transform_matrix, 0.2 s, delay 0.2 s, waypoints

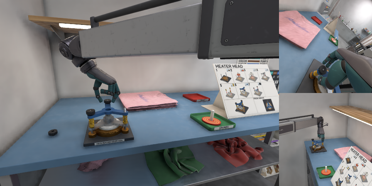R 608 455 117, 0 0 -100, -4 -100 0, 37, tips 16 21 122, 24 74 123, 6 72 122, -8 31 78, -18 32 70. Base. Camera 68 422 291, 95 -18 -26, -18 -98 2
matrix: 0.999 -0.040 -0.003 0.608 -0.040 -0.999 0.002 0.455 -0.003 -0.002 -1.000 0.117; gripper: 0.037; thumb: 0.016 0.021 0.122; index: 0.024 0.074 0.123; middle: 0.006 0.072 0.122; ring: -0.008 0.031 0.078; little: -0.018 0.032 0.070
base: 0.000 0.000 0.000

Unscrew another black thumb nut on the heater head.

matrix: 0.999 -0.031 -0.004 0.607 -0.031 -1.000 0.003 0.455 -0.004 -0.003 -1.000 0.116; gripper: 0.029; thumb: 0.015 0.025 0.122; index: 0.024 0.070 0.123; middle: 0.006 0.068 0.122
